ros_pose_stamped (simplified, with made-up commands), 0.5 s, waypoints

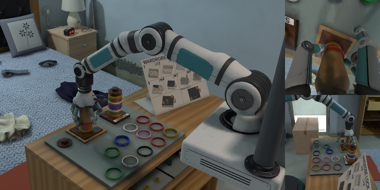R 750 4 87, 0 0 -100, 62 79 0, 66, tips 0 -41 146, 89 -29 145, 25 33 147, -25 33 146, -89 -29 145. Base. Camera -166 942 908, 49 -74 -47, -82 -57 5
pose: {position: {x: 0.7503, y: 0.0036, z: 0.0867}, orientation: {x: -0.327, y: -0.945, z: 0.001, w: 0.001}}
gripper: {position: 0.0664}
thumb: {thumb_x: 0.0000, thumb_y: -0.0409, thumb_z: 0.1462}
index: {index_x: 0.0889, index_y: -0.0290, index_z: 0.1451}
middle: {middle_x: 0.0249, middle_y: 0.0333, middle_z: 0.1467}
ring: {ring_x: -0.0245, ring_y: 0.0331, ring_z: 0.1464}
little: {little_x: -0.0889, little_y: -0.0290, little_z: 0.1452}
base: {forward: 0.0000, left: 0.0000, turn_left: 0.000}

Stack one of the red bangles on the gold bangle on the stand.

pose: {position: {x: 0.7504, y: 0.0036, z: 0.1002}, orientation: {x: -0.327, y: -0.945, z: 0.001, w: 0.001}}
gripper: {position: 0.0764}
thumb: {thumb_x: 0.0000, thumb_y: -0.0472, thumb_z: 0.1462}
index: {index_x: 0.0928, index_y: -0.0304, index_z: 0.1432}
middle: {middle_x: 0.0284, middle_y: 0.0386, middle_z: 0.1469}
ring: {ring_x: -0.0284, ring_y: 0.0378, ring_z: 0.1465}
little: {little_x: -0.0928, little_y: -0.0304, little_z: 0.1432}
base: {forward: -0.0002, left: -0.0001, turn_left: 0.000}
